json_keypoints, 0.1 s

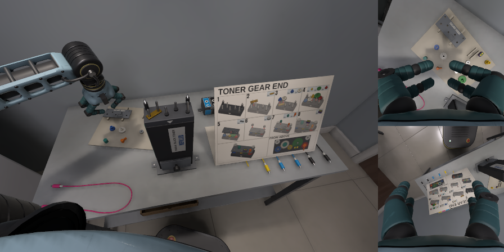R 362 -249 496, 0 0 -100, 0 100 0, 112, tips 19 -66 131, 19 66 131, -19 66 131, -19 -66 131. L 447 412 173, 17 26 -95, 82 -57 -1, 23, tips 19 20 109, 19 -19 109, -19 -20 109, -19 20 109. Base. Camera 125 19 598, 59 15 -79, 25 -97 0
{"right": {"points": [362.1, -249.2, 615.8, 362.1, -315.0, 495.8, 362.1, -183.3, 495.8], "thumb": [18.6, -65.9, 131.2], "index": [18.6, 65.7, 131.2], "middle": [-18.6, 65.7, 131.2], "ring": [-18.6, -65.7, 131.2]}, "left": {"points": [425.9, 381.5, 287.4, 464.3, 400.0, 173.1, 428.7, 424.7, 173.4], "thumb": [18.6, 20.1, 108.9], "index": [18.6, -19.4, 108.9], "middle": [-18.6, -19.6, 108.9], "ring": [-18.6, 19.7, 109.0]}, "base": [0.0, 0.0, 0.000]}

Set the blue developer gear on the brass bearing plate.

{"right": {"points": [362.1, -249.1, 615.7, 362.1, -314.9, 495.7, 362.1, -183.2, 495.7]}, "left": {"points": [434.1, 419.5, 219.6, 480.7, 447.6, 110.4, 445.1, 472.7, 110.4], "thumb": [18.6, 20.0, 108.6], "index": [18.6, -19.1, 109.0], "middle": [-18.6, -19.4, 108.9], "ring": [-18.6, 19.5, 109.0]}, "base": [0.0, -0.1, 0.000]}
